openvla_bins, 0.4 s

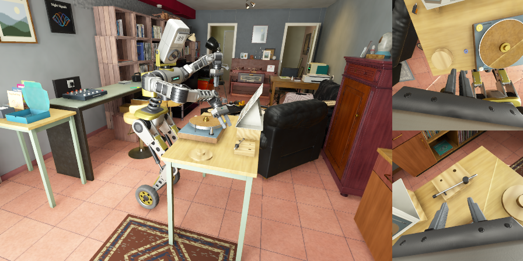R 190 -32 1308, 43 89 -12, -68 23 -70, 46. L 155 -353 1651, -2 93 38, -66 27 -70, 9. Base. Camera 581, 2 -93 -37

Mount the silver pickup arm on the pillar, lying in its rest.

144 149 102 127 180 151 107 128 128 128 128 128 128 22 128 128 128
